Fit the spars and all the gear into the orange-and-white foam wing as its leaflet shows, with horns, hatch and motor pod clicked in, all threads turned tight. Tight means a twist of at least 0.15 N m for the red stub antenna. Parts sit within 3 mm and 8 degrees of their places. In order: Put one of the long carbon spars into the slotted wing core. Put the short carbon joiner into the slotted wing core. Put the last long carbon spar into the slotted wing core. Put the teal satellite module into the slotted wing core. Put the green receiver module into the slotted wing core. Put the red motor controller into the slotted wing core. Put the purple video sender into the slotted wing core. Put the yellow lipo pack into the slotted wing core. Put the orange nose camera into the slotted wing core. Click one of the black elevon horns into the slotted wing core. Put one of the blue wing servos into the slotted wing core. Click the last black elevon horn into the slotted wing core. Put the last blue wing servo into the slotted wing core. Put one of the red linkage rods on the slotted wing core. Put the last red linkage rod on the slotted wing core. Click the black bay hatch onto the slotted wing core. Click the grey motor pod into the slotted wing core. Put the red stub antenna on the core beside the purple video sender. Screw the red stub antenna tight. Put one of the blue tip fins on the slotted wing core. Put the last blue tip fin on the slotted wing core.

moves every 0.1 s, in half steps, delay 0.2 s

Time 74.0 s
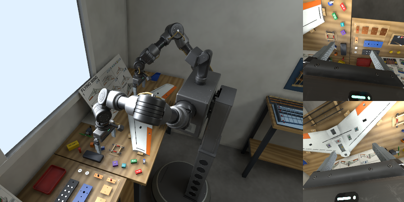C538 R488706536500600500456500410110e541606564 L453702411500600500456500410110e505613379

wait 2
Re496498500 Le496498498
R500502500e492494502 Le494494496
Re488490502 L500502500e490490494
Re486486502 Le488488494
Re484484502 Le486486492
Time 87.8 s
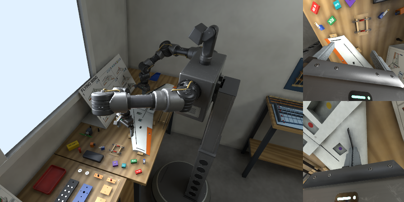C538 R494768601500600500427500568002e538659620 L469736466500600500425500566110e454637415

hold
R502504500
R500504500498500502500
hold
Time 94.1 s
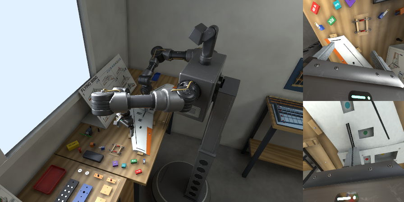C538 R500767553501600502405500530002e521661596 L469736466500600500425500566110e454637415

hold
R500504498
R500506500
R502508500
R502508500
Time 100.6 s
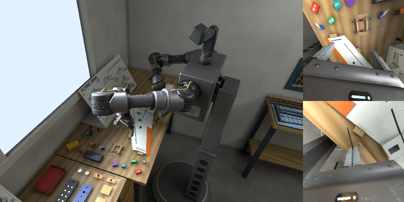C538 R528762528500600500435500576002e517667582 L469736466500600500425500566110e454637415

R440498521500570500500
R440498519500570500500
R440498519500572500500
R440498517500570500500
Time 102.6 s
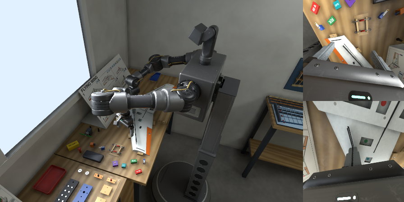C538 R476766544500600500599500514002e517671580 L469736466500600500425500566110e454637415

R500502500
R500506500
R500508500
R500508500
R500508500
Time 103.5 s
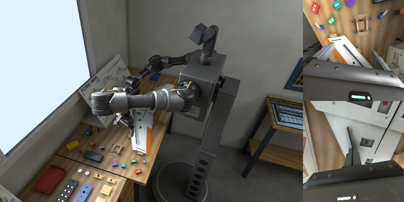C538 R476768544500600500599500513002e517672579 L469736466500600500425500566110e454637415

R502506500
R500506500502500500500
R500506500
R500504500504500502500
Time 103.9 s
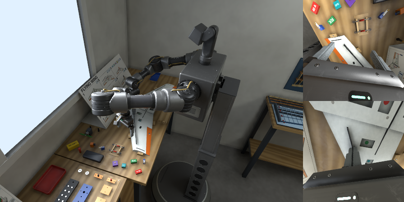C538 R476769544500600500599500513002e517673579 L469736466500600500425500566110e454637415

hold
R500502500
hold
hold
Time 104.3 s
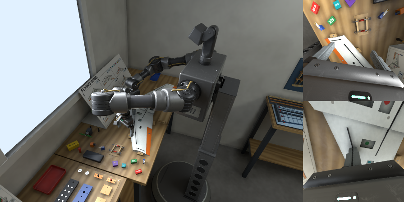C538 R476770544499600502599500513002e517673578 L469736466500600500425500566110e454637415

hold
R500500500500500500510
hold
hold
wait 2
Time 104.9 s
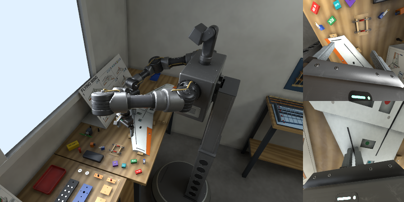C538 R476770544500600503599500513012e517673578 L469736466500600500425500566110e454637415

hold
R502468500500496500500 L501512474500514500460
R502434500500490500500 L501526448500530500460
R506404504500484500500e489422534 L502540424502542500460
R514396508500482498500e491404538 L502546414502548500460
R528396521500482498500e499394550 L502552410500552502460e542544405
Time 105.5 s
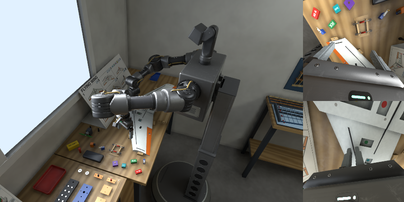C538 R476767544499600502599500515012e517670580 L469738463500600499429500570109e455639411

R539400535500480498500e511392558 L504558410500554502473e548550409
R555416553498480498500e522400571 L504564416500554500500
R567434564498480498500 L502568424500554500500
R576456572498482498500 L501572438500552502500e537542449
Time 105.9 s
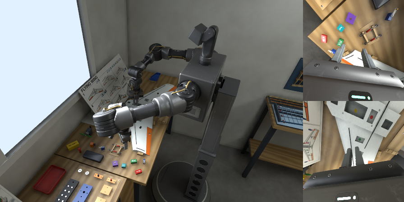C538 R481744547499600502596501529012e516650589 L469749444500600500460500592046e463648393

R580472578500482498500 L503572450500548502500e533548461
R580486580500480498500 L501564468500538502500e518540482
R582494580498480498500 L500552484500530500500
R584500582498480498500 L500532496500518500500
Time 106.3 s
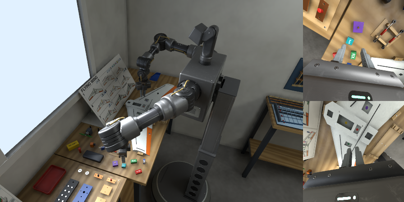C538 R493734559499600501592501539012e525639606 L469762432500600500490500600046e470656382

R584502584500480498500e574490578
R582504582500480498500
R582506578500482498500
R578510574498482498500 L500500498
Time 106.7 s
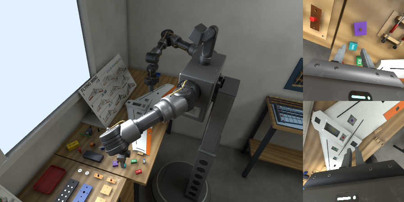C538 R512733576499600501585500553012e540637623 L469771429500600500509500600046e470660382

R570514568500484498500
R555522553500486498500
R539526539500490500500
R520520520500494500500
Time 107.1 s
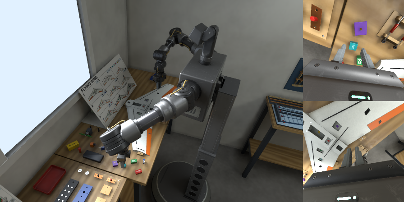C538 R527735591500600500577500563012e557638636 L469771428500600500508500600046e470659382

hold
R500500500
hold
hold
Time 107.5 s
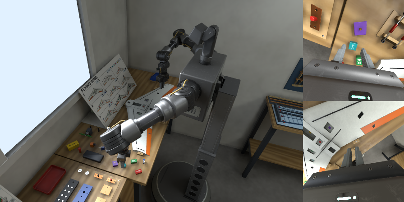C538 R533739596500600500574500567012e564641639 L469770429500600500508500600046e470659382

L502512500
L502526500
L500532498
L500526498
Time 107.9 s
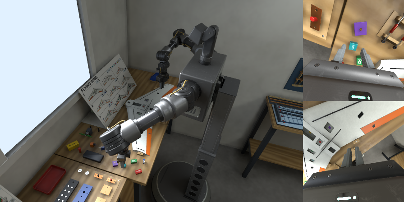C538 R533739596500600500574500567012e564641639 L469771429500600500508500600046e470660383

L500514498
hold
hold
L500500502500500500460
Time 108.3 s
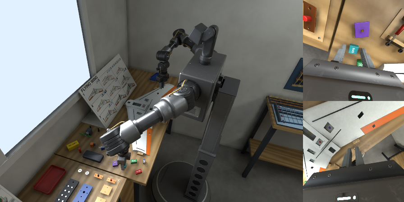C538 R533739596500600500574500567012e564641639 L469776428500600500508500600046e470663384

L500500502500502500460
L500500500500502500460
hold
hold
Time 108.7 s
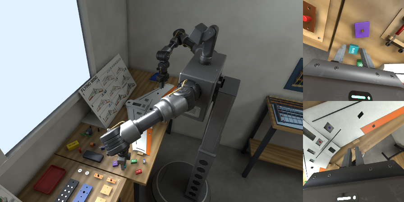C538 R533739596500600500574500567012e564641639 L469776428500600500509500600046e470663384

hold
L500500500500498500463
hold
L500500500500500500500
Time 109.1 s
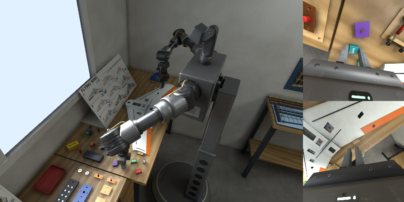C538 R533739596500600500574500567012e564641639 L469776428500600500509500600030e470663384

hold
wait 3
L502470506
L504440516500502500500
L509430546500504500500
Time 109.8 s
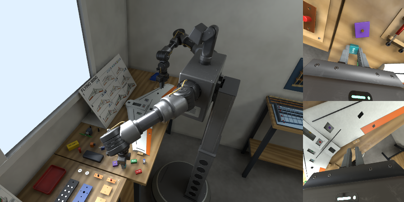C538 R533739596500600500574500567012e564641639 L469776428500600500509500600025e470663384

L514444574500506500500
L518460598500506500500e448494581
L518474606498506500500e442500605
L520486610498506500500e443504619
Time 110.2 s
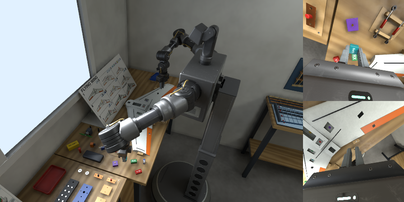C538 R533739596500600500574500567012e564641639 L471765436500600501511499599025e467659387

L522494611500508498500
L524496611
L524498609500506500500
L522500611500506500500
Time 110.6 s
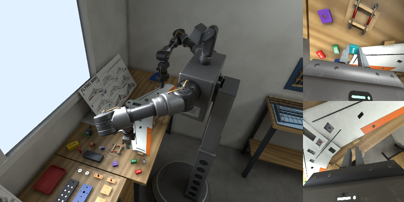C538 R532739596500600500574500567012e564641639 L474761455500600500515500599025e457659409

L522500611500508500500
L522500611500508500500e495506620
L522500611e503506618
L522498611502506500500e511504614
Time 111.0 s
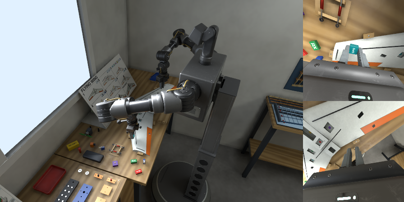C538 R533739596500600500574500567012e564641639 L479761477500600500519500598025e454662433

L522500609502506500500
L522502609500508500500
L520504606500506500500
L518508602502506502500
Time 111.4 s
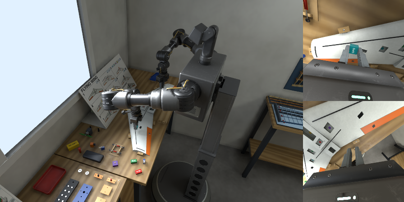C538 R533739596500600500574500567012e564641639 L484761499500600500524500597025e456663456

L518514592502506502500
L514520572
L511524550500504500500
L505518524
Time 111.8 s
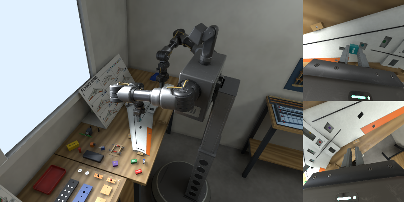C538 R533739596500600500574500567012e564641639 L488763520500600500528500596025e462666475

L500508508
hold
hold
hold
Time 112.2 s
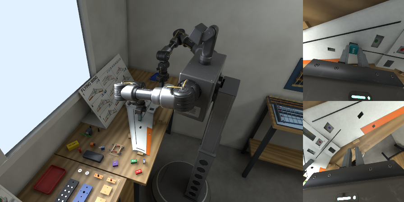C538 R533739596500600500574500567012e564641639 L490767529500600500530500595025e466669481

L502504498
L502510498
L500510496500502500500
L500508498
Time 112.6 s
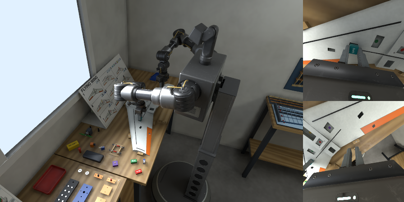C538 R533739596500600500574500567012e564641639 L490767528500600500530500595025e466669481

L500508498
L500508500
L500508500
L500510500
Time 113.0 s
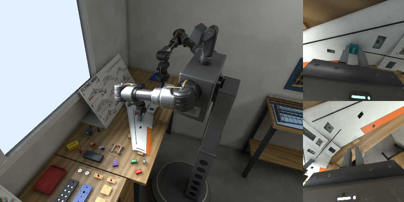C538 R533739596500600500574500567012e564641639 L490769528500600500531500595025e466670480

hold
hold
L500500500
hold
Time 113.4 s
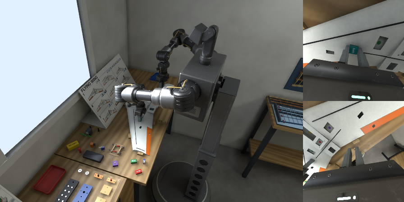C538 R533739596500600500574500567012e564641639 L490771528500600500531500595025e467671481

hold
L500500500500500500510
hold
hold
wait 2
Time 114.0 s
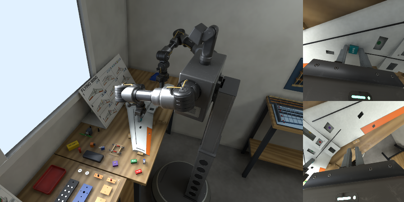C538 R533739596500600500574500567012e564641639 L490771528500600500531500595035e467671481

hold
L500476486500496500500
L499456468500494500509e477466473
L495456436500490500500e465466447
L496472408500486500500e464482425
L496486392500484498500e464490409
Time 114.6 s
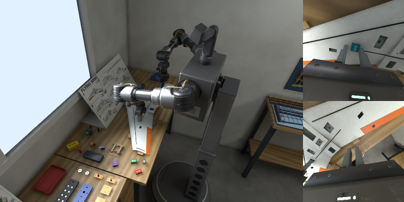C538 R533739596500600500574500567012e564641639 L489766526500600500529500596035e465668478

L494492390500486498500e470494405
L494498390498486500500
L494498392498484500500
L496500392500484500500
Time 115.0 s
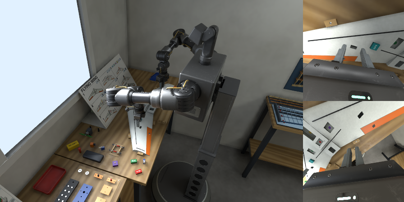C538 R533739596500600500574500567012e564641639 L488762506500600501520499598044e457665462

L496500390500484500500
L496500390500486500500
L494500390500486498500
L494502390498484498500e511490382
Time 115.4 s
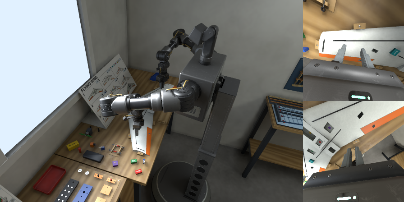C538 R533739596500600500574500567012e564641639 L487762484499600501509499600044e454666441

L494504390498484500500e519490378
L494504392500484500500e531490375
L496510390500486500500e541492373
L496516398500486500500
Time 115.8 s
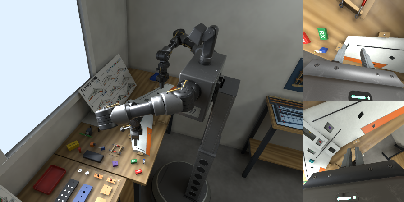C538 R533739596500600500574500567012e564641639 L485762463500600500498500600044e456664417

L496524410500488500500
L496532432500488500500
L497534456500492500500
L498524480
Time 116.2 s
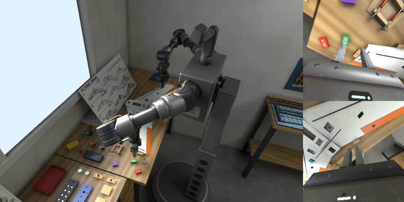C538 R533739596500600500574500567012e564641639 L485765445500600500490500599044e464663393

L500510494500498500500
hold
hold
hold
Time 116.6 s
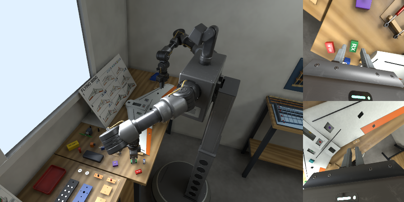C538 R533739596500600500574500567012e564641639 L484770437500600500485500599044e468665387

L502512502500496500500
L504526502500494500500
L504530502
L502524502500498500500
L500514500
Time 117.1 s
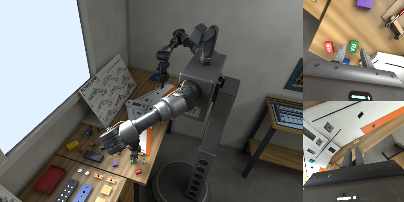C538 R533739596500600500574500567012e564641639 L484773437500600500482500598044e468667388

hold
hold
L500500500500500502460
L500500500500500502460
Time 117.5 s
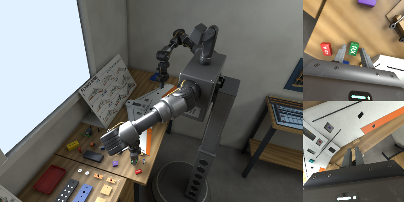C538 R533739596500600500574500567012e564641639 L484776437500600500482500598044e468669389

L500500500500500500460
hold
L500500500500500500471
hold
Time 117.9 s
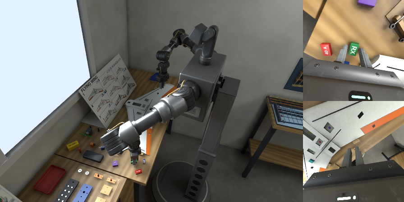C538 R533739596500600500574500567012e564641639 L484776437500600500482500598029e469669389

hold
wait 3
L502466508500502500500
L502436520500504500500e482464514
L501426552500510500500
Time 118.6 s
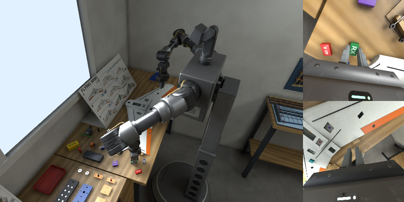C538 R533739596500600500574500567012e564641639 L484776437500600500482500598023e468669389

L500440584498512500500
L500458608498514500500
L499474618498514498500
L501488620500516500500
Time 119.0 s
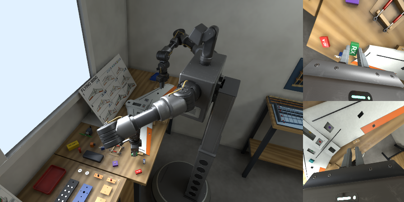C538 R533739596500600500574500567012e564641639 L485764446499600501487499599023e462663397

L501494618500516500500e473502639
L503498618500514500500e481500632
L501498618500514500500e491498628
L501500620500514500500e501502622
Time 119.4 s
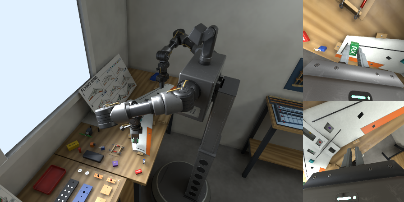C538 R533739596500600500574500567012e564641639 L485761469500600500497500600023e454664424

L499498622502514500500e507498614
L501498618502514500500
L501500618502516502500
L503500620500516502500
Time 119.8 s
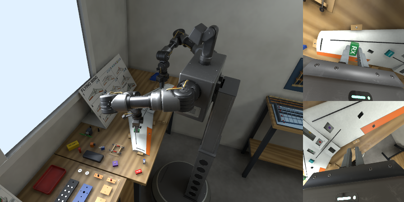C538 R533739596500600500574500567012e564641639 L486760490500600500506500600023e454664449

L501500620500514500500
L501500620500514500500
L501504618502514500500
L501508614502514502500
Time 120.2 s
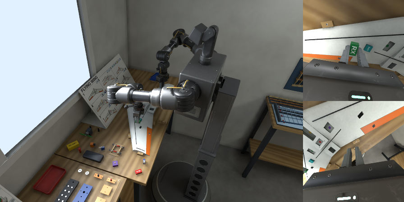C538 R533739596500600500574500567012e564641639 L486760514500600500516500599023e460664470

L502514604502512502500
L500522582502512502500
L499526558
L497520530500504500500
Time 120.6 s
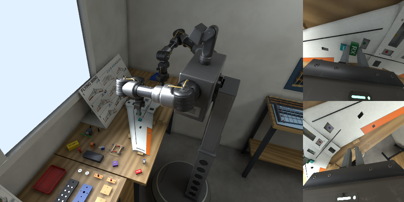C538 R533739596500600500574500567012e564641639 L487762539500600500526500596023e470665489

L500508510500502500500
hold
hold
hold
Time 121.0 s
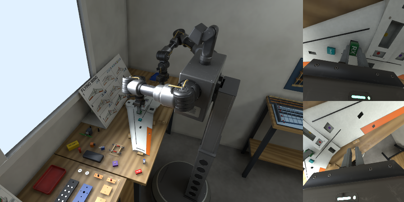C538 R533739596500600500574500567012e564641639 L487766548500600500530500595023e476667496

L500500500
hold
L500504500
L500506498
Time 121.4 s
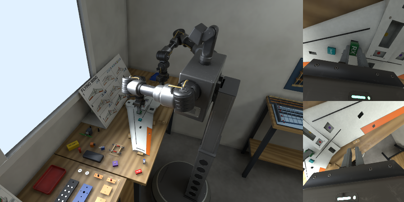C538 R533739596500600500574500567012e564641639 L487766547500600500530500595023e476667495

L500508498
L500506500
L500506500
L500506500
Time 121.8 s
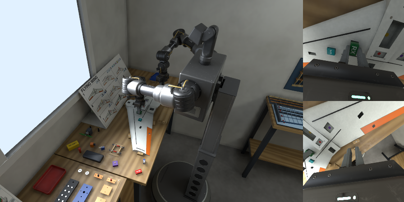C538 R533739596500600500574500567012e564641639 L487767547500600500530500595023e476668496

L500508500
L500508500
L500510498
L500510498
